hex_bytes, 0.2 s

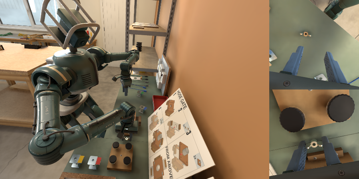R -10 577 421, 1 100 2, -100 1 6, 32. L -43 505 767, 0 100 0, -34 0 94, 44. Base. Camera 606, 3 53 85, 100 -6 0

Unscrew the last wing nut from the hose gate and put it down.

8048028AF800800800FFF8008008008008008009A1800800800
